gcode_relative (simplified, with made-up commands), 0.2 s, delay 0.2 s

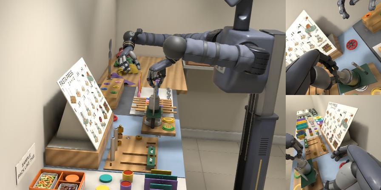R 502 -244 1057, -42 53 -73, 78 62 0, 62, tips 14 8 124, 24 85 125, 6 85 125, -10 40 66, -22 39 60. L 406 -77 1020, 2 7 -100, -100 5 -2, 10, tips 15 -35 124, 23 -60 125, 6 -59 125, -10 -43 56, -22 -42 51. Base. Camera 717 1595 1521, -14 -94 -31, -99 13 6

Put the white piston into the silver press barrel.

T2 G91 G1 X0.2 Y-0.2 Z-21.4 A0.0 B0.0 C0.0 S0.0
